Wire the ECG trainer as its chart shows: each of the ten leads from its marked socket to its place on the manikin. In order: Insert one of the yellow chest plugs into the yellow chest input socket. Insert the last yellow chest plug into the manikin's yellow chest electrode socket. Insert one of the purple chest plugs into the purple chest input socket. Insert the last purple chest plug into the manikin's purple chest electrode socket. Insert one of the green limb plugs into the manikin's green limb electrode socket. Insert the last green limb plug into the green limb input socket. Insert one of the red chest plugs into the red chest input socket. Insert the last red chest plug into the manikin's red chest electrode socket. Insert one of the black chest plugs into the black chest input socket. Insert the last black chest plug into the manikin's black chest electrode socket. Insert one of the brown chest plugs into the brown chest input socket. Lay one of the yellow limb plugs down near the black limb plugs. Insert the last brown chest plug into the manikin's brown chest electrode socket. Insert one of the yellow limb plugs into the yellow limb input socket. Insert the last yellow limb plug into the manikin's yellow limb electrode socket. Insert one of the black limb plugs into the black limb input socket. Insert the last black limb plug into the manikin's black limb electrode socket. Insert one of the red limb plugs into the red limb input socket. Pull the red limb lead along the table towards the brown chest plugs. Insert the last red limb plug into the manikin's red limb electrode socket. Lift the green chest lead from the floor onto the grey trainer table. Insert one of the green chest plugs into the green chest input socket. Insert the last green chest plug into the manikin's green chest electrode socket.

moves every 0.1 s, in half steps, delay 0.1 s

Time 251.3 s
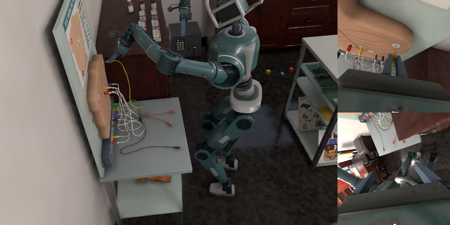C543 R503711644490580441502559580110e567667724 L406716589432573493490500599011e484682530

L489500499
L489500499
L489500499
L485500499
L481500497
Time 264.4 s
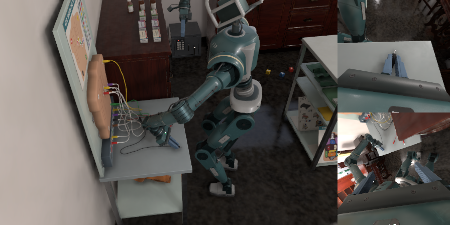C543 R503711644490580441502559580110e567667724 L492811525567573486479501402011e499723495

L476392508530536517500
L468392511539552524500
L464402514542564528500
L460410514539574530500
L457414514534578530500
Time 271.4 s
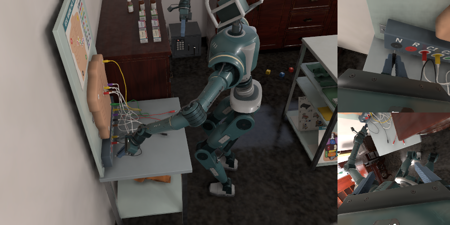C543 R503711644490580441502559580110e567667724 L416803503432573493489500599011e511719486

hold
hold
hold
hold
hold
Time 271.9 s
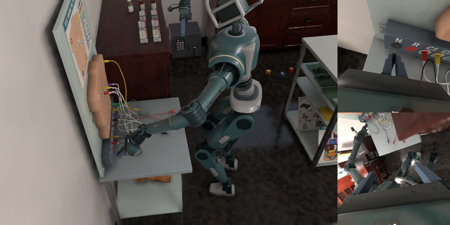C543 R503711644490580441502559580110e567667724 L416803503432573493489500599011e511719486

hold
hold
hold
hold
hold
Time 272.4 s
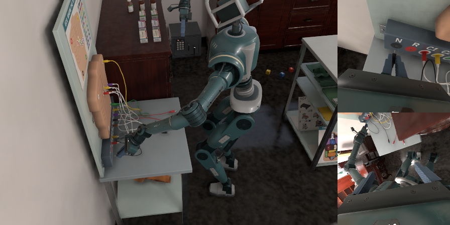C543 R503711644490580441502559580110e567667724 L416803503432573493489500599011e511719486

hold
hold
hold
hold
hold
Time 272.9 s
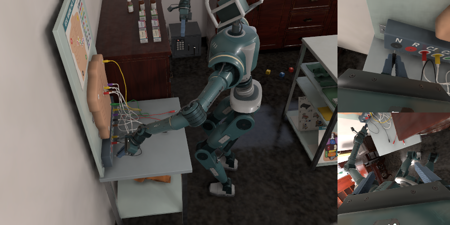C543 R503711644490580441502559580110e567667724 L416803503432573493489500599011e511719486

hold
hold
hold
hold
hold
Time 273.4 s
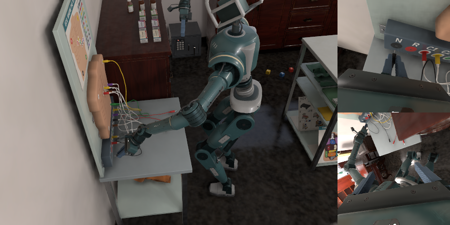C543 R503711644490580441502559580110e567667724 L416803503432573493489500599011e511719486

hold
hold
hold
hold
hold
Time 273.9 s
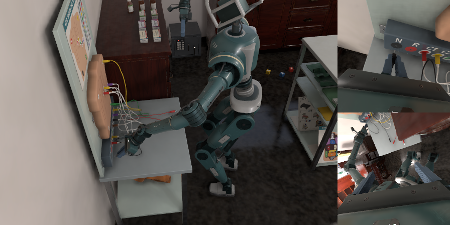C543 R503711644490580441502559580110e567667724 L416803503432573493489500599011e511719486

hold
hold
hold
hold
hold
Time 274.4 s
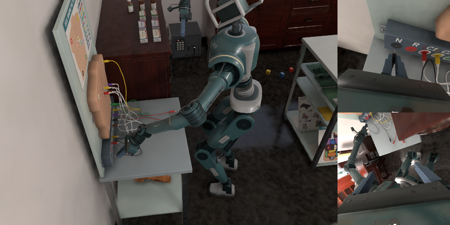C543 R503711644490580441502559580110e567667724 L416803503432573493489500599011e511719486

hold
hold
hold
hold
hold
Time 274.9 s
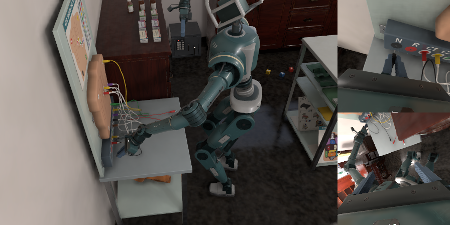C543 R503711644490580441502559580110e567667724 L416803503432573493489500599011e511719486

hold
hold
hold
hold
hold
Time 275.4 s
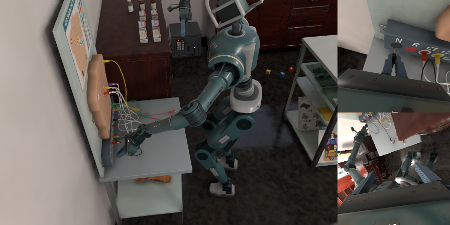C543 R503711644490580441502559580110e567667724 L416803503432573493489500599011e511719486

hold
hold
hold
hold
L496502500498502499500
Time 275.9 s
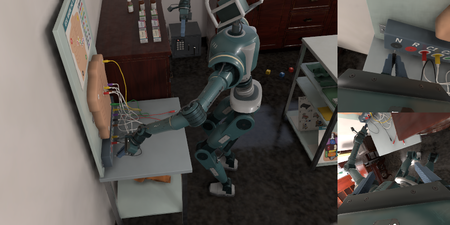C543 R503711644490580441502559580110e567667724 L416803503432573493489500599011e511719486

L491502500
L488502501501502498500
L488502501
L488500501
L488500501
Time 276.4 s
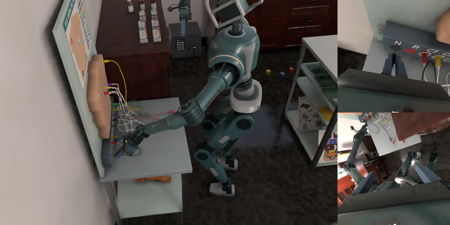C543 R503711644490580441502559580110e567667724 L413804503433574494491500600011e508719487

L489500499
L490500497
L489500499
L487500500
L483500498499500502500
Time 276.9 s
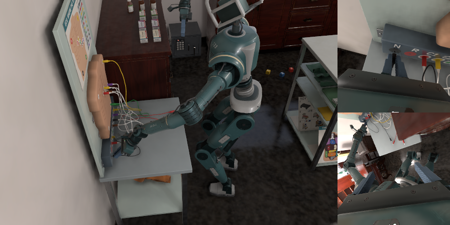C543 R503711644490580441502559580110e567667724 L411804503433574494491500600011e506719489

L483500498
L481498497
L477498497
L472498497
L498504499500500500500
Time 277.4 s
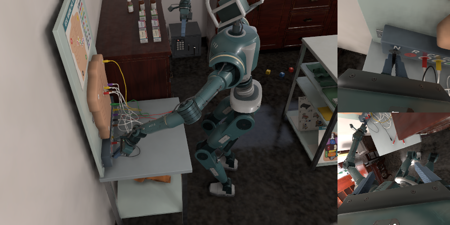C543 R504711644490580441502559580110e567667724 L410804503434575494491500600011e505719490

hold
hold
hold
hold
hold
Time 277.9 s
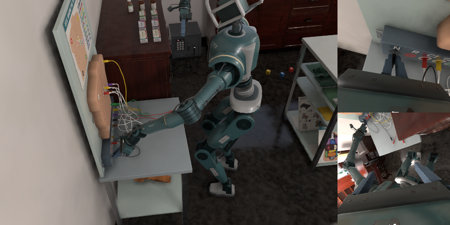C543 R503711644490580441502559580110e567667724 L410804503434575493491500600011e505719489

hold
L500506500
L500508500
hold
hold
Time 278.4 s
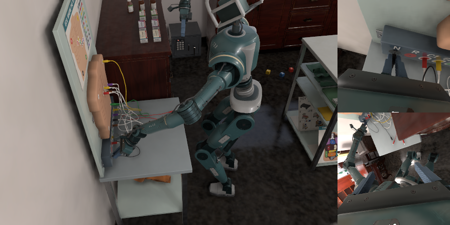C543 R503711644490580441502559580110e567667724 L410804503434574493491500600011e505719489

L500504500
L500498500
hold
hold
hold
